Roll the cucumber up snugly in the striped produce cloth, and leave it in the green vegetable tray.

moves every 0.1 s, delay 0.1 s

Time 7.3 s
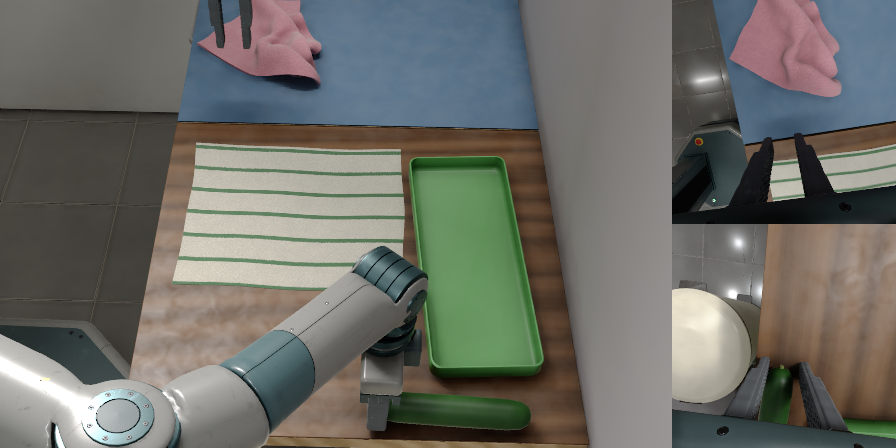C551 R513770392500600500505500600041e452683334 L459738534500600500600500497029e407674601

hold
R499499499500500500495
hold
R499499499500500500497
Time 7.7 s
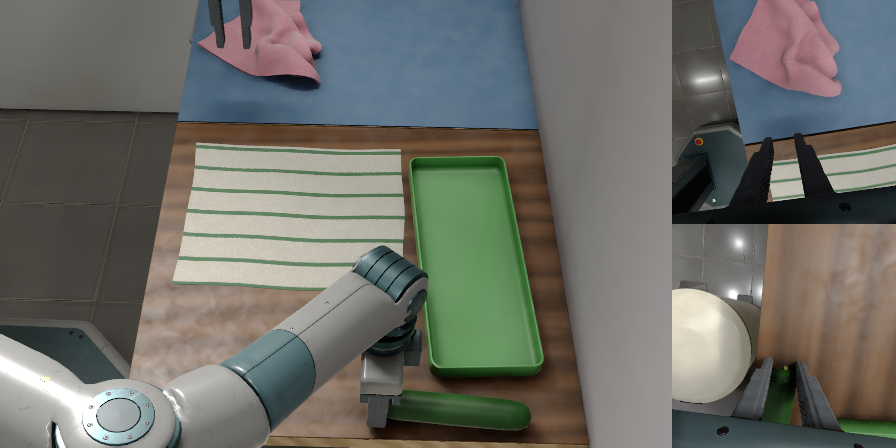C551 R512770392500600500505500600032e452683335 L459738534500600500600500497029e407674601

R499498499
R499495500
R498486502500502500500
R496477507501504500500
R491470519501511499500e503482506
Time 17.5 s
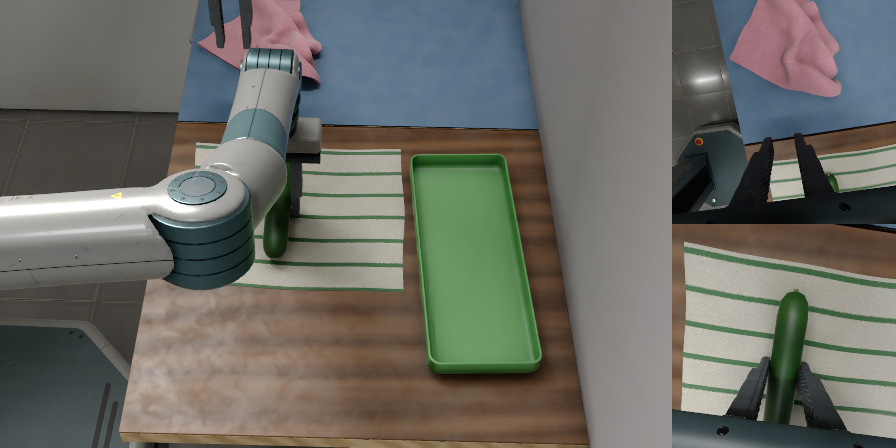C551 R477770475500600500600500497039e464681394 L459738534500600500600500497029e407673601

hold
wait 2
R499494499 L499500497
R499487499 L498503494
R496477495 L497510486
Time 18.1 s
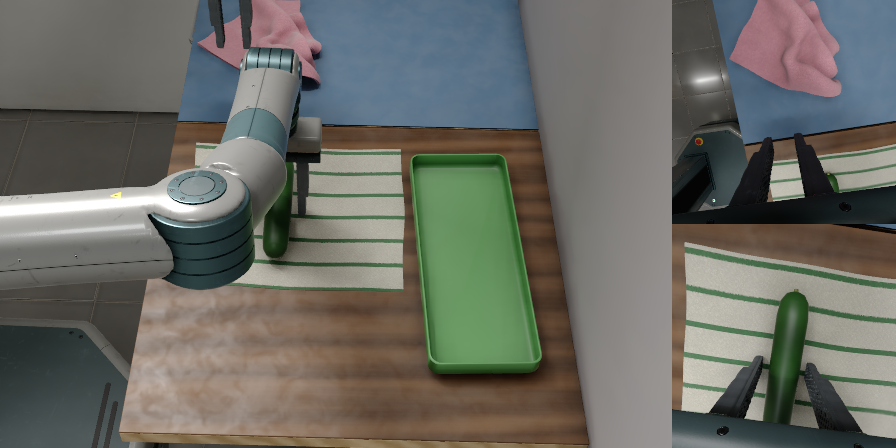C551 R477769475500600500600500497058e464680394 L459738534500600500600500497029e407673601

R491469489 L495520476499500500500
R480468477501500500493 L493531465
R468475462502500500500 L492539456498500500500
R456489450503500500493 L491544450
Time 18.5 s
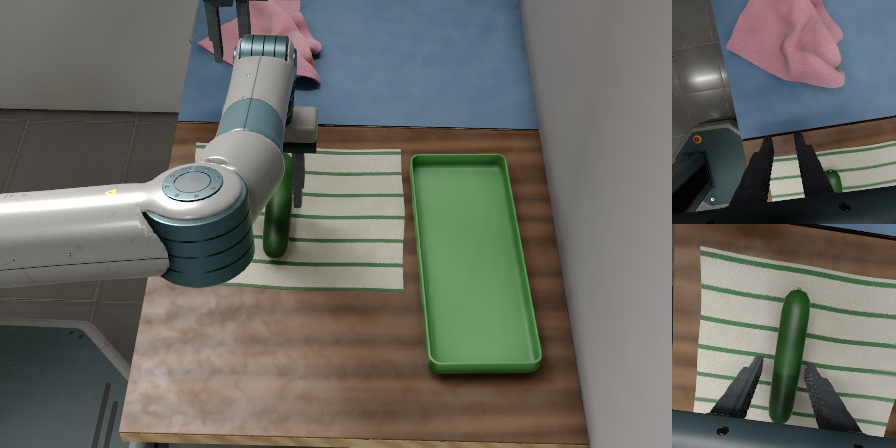C551 R475762473500600501600500497051e464675390 L458743528500600500600500497029e411674599

R447504444 L490546447498500500500
R446516447502500500493 L491546450e541519473
R451525456 L492545455498500500500
R463528468500500501493 L494540465
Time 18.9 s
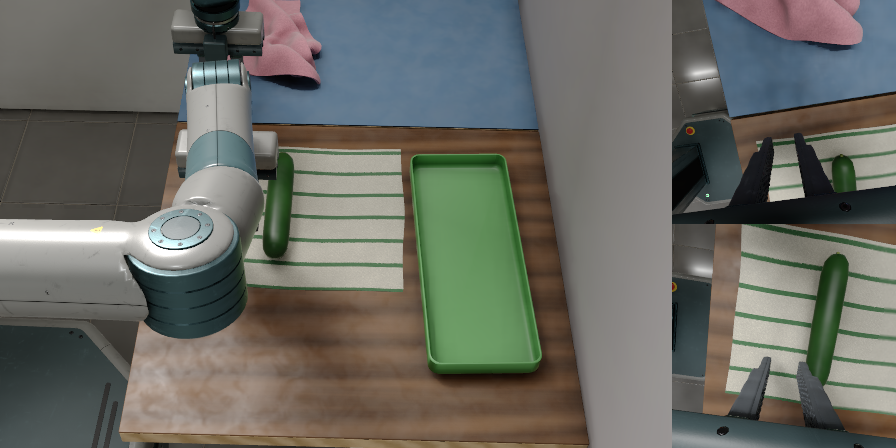C551 R462761457501600503600499497037e463673373 L455757513500600499600500497029e424680592

R476527481e499516488 L495532475
R487521490 L497523484
R494513496 L498513491499500499500
hold
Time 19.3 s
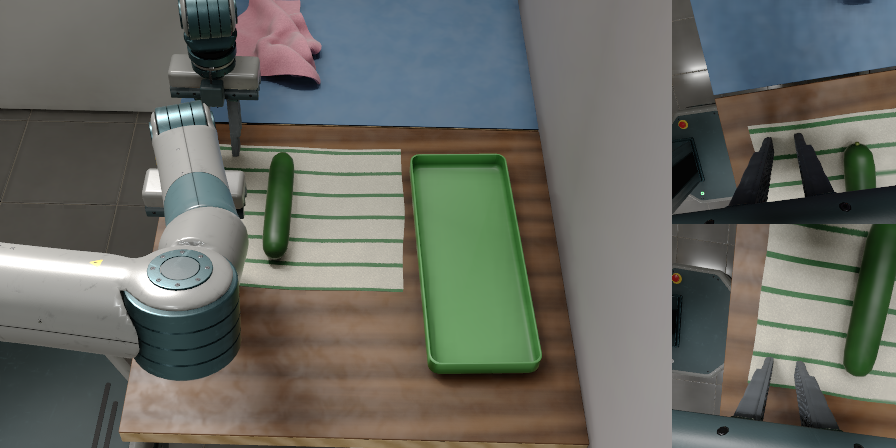C551 R453769450501600504600499497030e463677367 L454769504500600498600500497029e432685586

L499502498
R499500499
hold
hold
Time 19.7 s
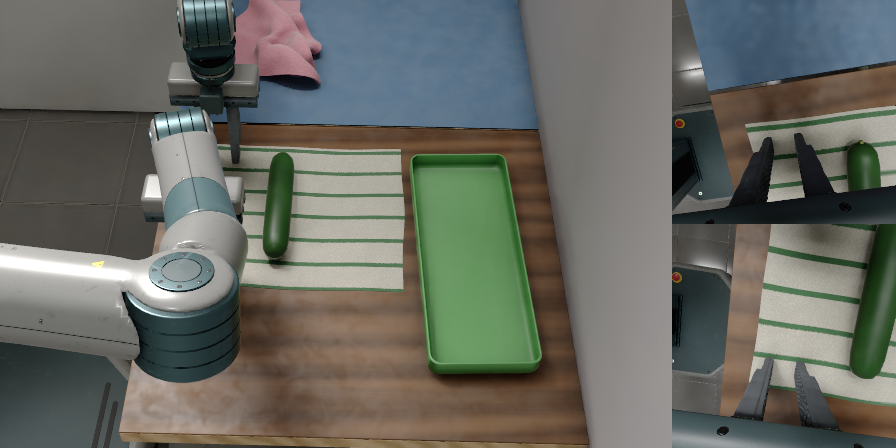C551 R452771449500600503600500497030e463678367 L454771503500600497600500497029e432686585

hold
R499500499 L498500499
R499502499 L498501499
R499503499 L498503499
R499505499 L498504500
R499504499
R499503499 L498503500
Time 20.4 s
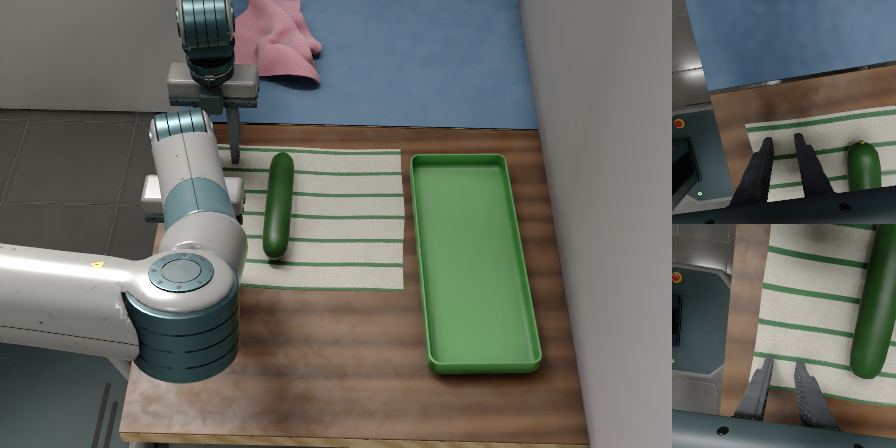C551 R452771449500600503600500497030e463679367 L454771503501600497600499497029e432686585

L498502500
R499502499500500500492 L498502500500500500493
R498502499
R498502499500500500490 L497501500500500500490
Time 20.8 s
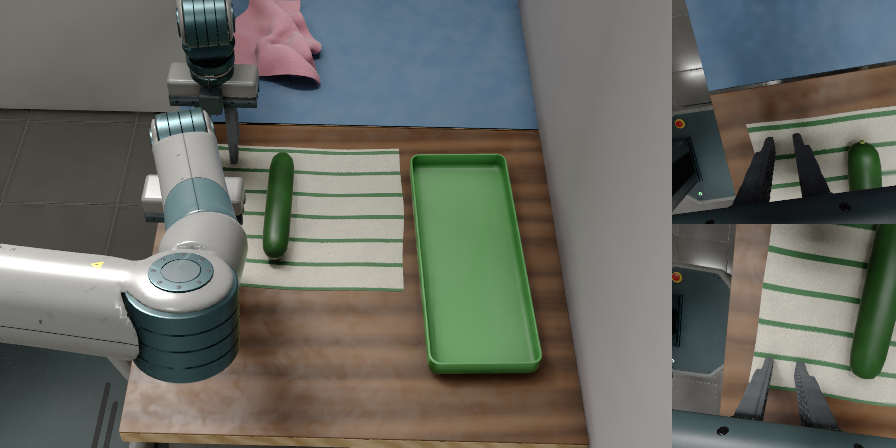C551 R452771449500600503600500497022e463679367 L454771503500600497600500497022e432686585

R497501499500500500492
R497502499500500500490 L497502500500500500492
R497502499500500500494
R497502499501500500495 L497501499500500500495
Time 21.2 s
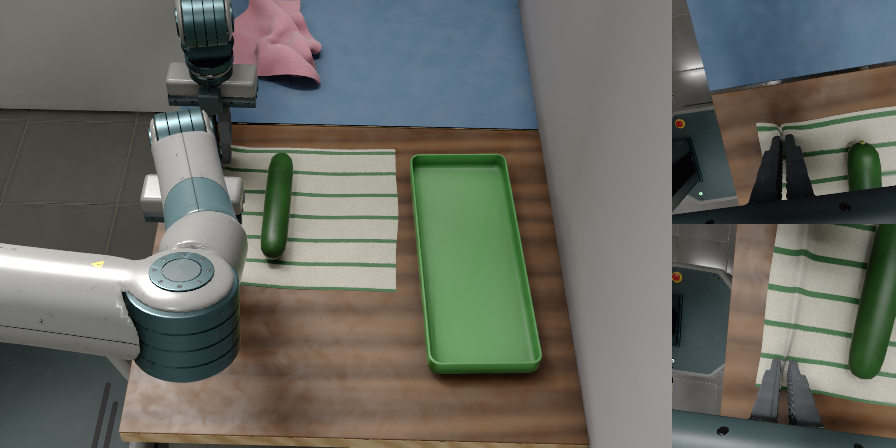C551 R452771449500600503600500497008e463679367 L453771503500600497600499497006e432686585

R497501499
R497502499 L497502500
R497502499500500500500 L497502500
hold
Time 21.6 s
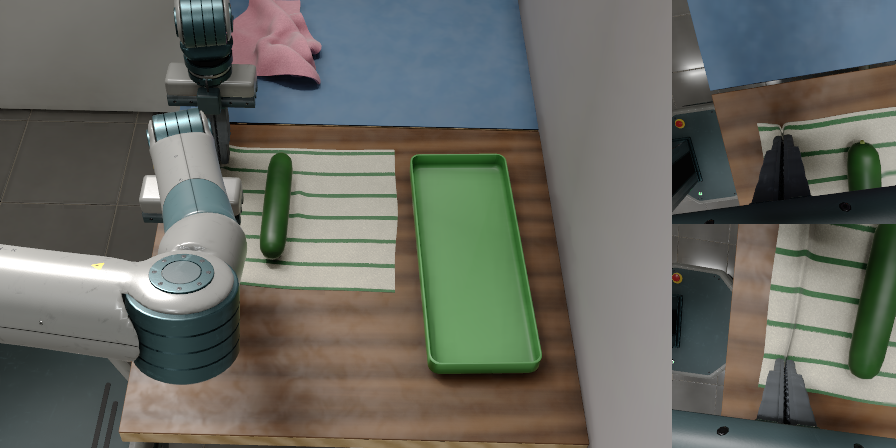C551 R451771449500600504600500497003e463679366 L453771503501600497600499497002e432686585

hold
hold
R501497499 L500496499
R504490499 L504490499
R511479498 L511479499
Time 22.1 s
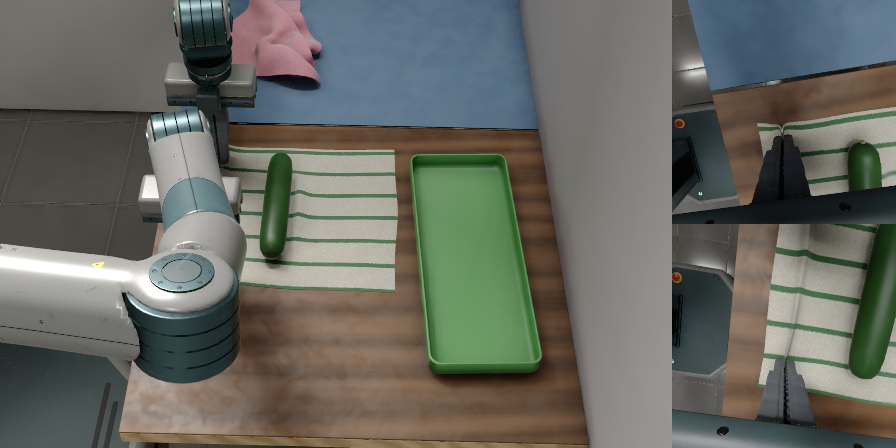C551 R451771449501600503600500497002e463679367 L453771503501600497600499497002e432686585

R519469498 L519469499
R527464498 L527464498
R533465498 L534464497
R540472498 L540471498
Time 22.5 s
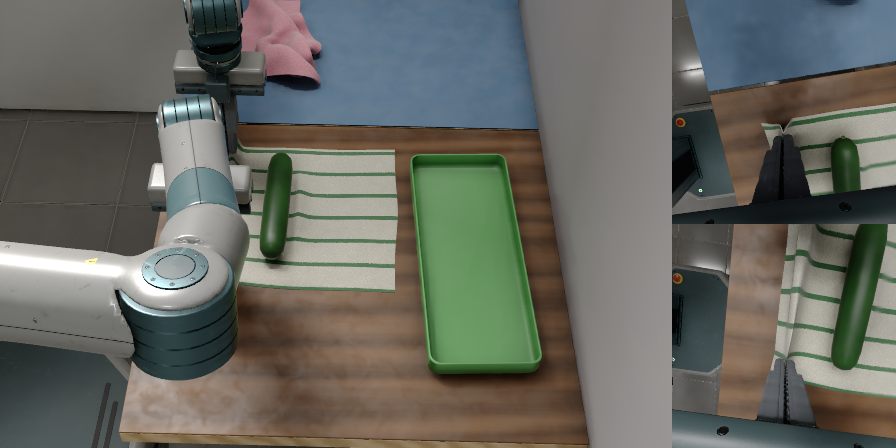C551 R456763449500600504600500497002e462674365 L458763503500600497600500497002e433683585

R545481497 L545480497
R548492497 L548492497e517494483
R549502497 L549502497e518500482
R545511497 L545511498e518503481
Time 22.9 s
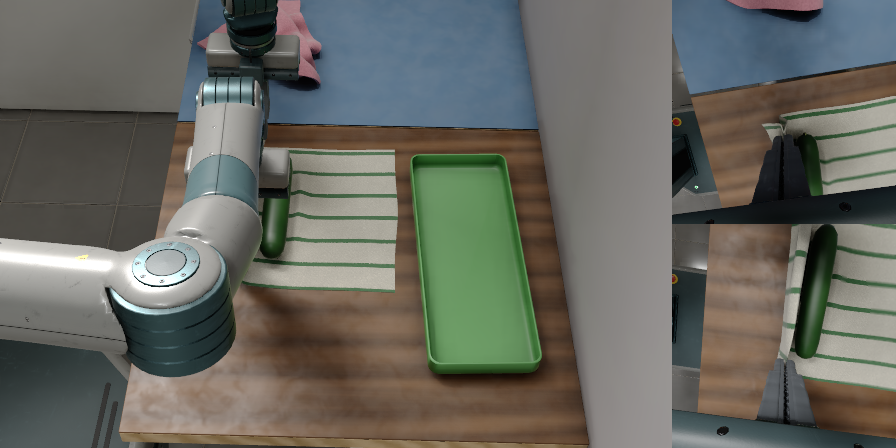C551 R470756449500600504600500497002e462671364 L471756502500600497600500497002e437679581

R539516498500500499506 L539515498500500499510
R528515498 L529514499500500499507
R520511498500500499517 L520511499500500499518
R512504499 L513505499
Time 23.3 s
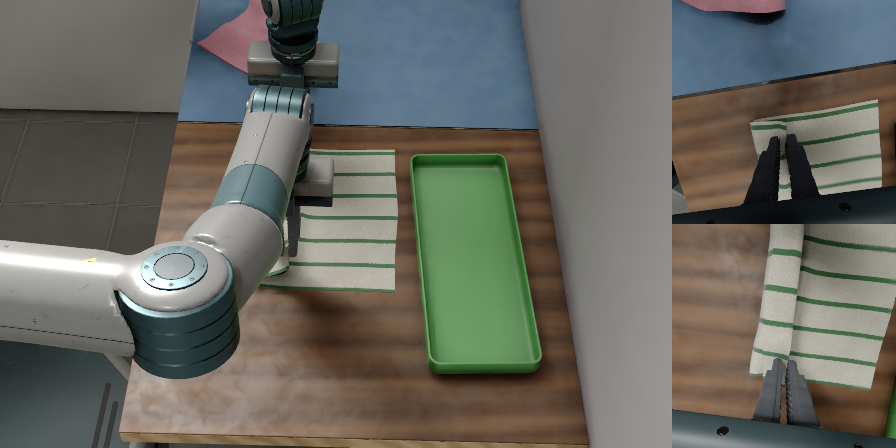C551 R483760448500600503600501497007e462674365 L484760502499600497600501497009e441680576

R508499499 L509499499
R506489500501501499500 L507488500
R505479501502503499509 L505478503500500499511
R503472506506509498500 L502468512
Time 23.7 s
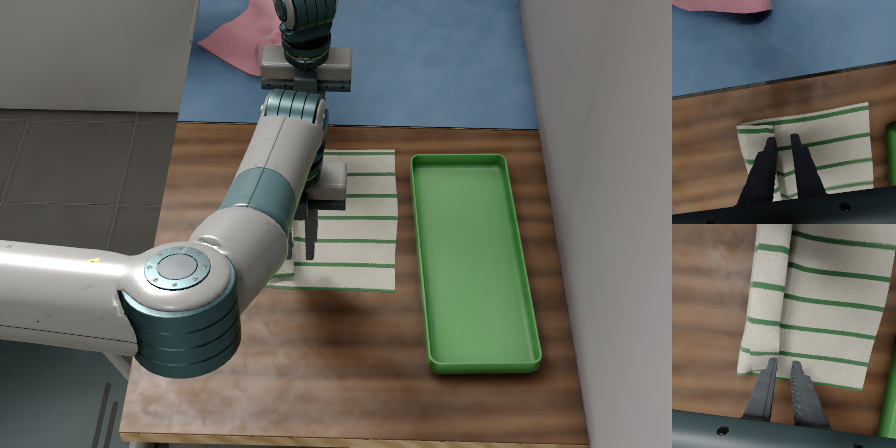C551 R486761448500600504600500497019e462675366 L488761502500600497600500497020e443681575

R499470512511517497513 L499462523501500500516
R496474520518526495500e495494479 L494461538502500500500
R493481526522534493513 L490464549502500500517
R493487528525538490500 L489467557502500500500
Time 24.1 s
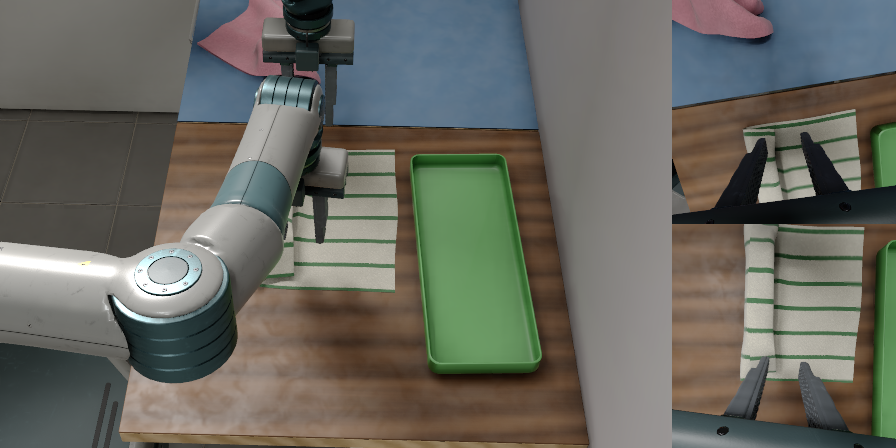C551 R487753451504599512598498482041e461672362 L489751508500600497600500497047e439676579

R492492529526539488513e495521477 L488470558502500500511
R492495529526538485500e497547485 L489473554e467490526
R493497527526539482513e499563497 L489477546502500500500
R495498526524540479500 L492483533
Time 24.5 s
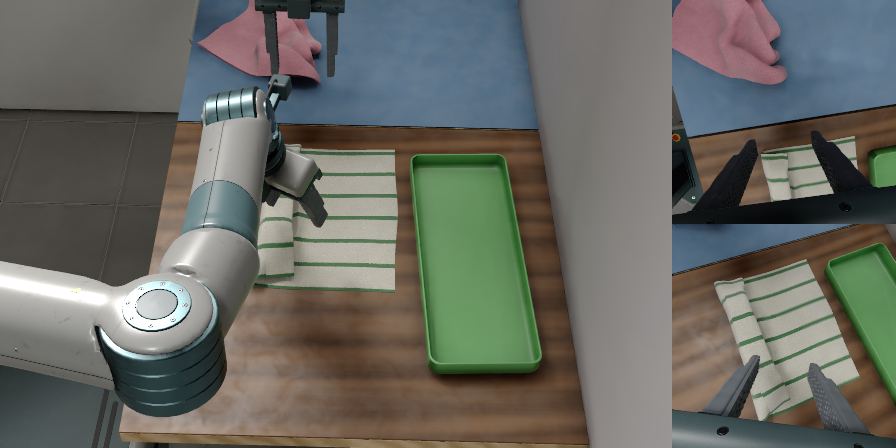C551 R485750460525592531583496444067e460676355 L485741525501600499600499497075e427673589

R496498525522541475513 L495489520
R496500524519541473500 L497495510
R495500522517541471513e504552580
R493503519513540470500e503532598
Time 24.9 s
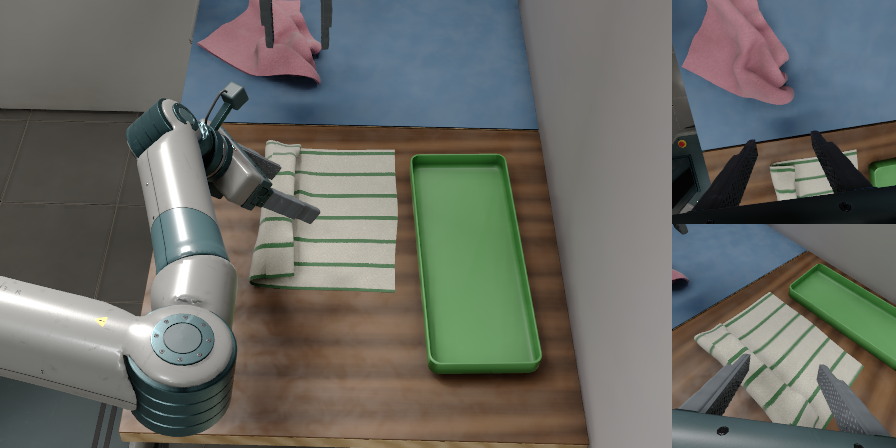C551 R484751468559574532551496414093e461696363 L484737534501600500600499496075e422671593

R491504517510539470504e501508611
R489507514507533473500e496495608
R488510510504526478500e493475600
R491510505502517485500e492472575
